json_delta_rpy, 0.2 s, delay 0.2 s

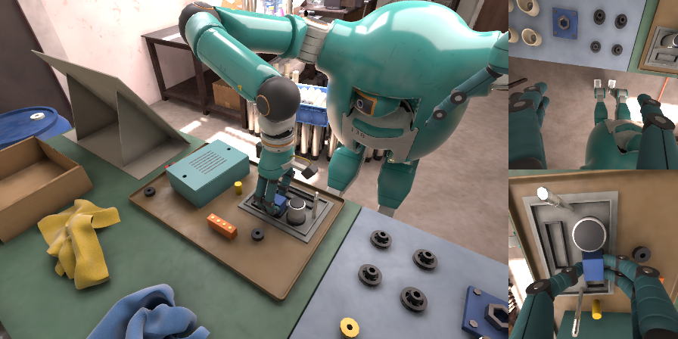R 501 -121 41, 1 0 -100, 100 -9 1, 21, tips 0 -19 144, 12 19 145, -12 19 145. L 392 180 241, 0 0 -100, 0 -100 0, 126, tips 0 75 145, 12 -74 147, -12 -74 147. Base. Camera 873 73 477, -64 -43 -64, -52 85 -5

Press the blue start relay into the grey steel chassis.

{"right": {"position": {"x": 0.0, "y": -0.1, "z": 4.7}, "grip": 0.05}}
